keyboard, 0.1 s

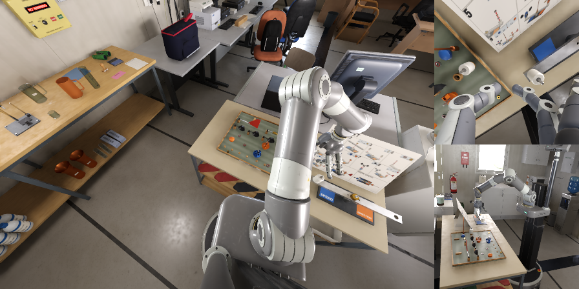R 561 735 383, 0 100 -7, 34 -6 -94, 22, tips 0 -24 176, 30 125 157, 0 22 178, -30 122 159. Base. Camera 924, 0 85 53, 100 0 0

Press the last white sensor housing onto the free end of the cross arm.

> a6 f8 w19
